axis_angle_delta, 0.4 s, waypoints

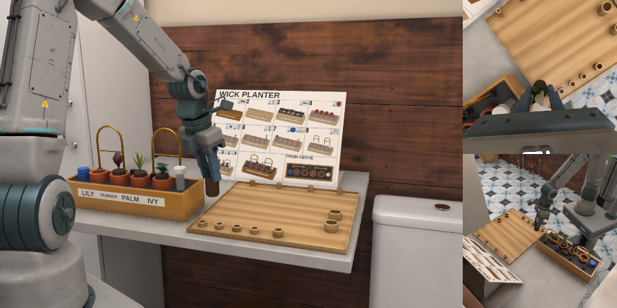R 516 64 117, 24 -4 -97, -15 -99 0, 32. Camera -190 -641 427, 72 65 -25, 67 -75 -2

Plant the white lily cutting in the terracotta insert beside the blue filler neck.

position: -2.1 5.7 7.8; rotation: 0.06 0.13 -0.99 2.4; gripper: 2.2
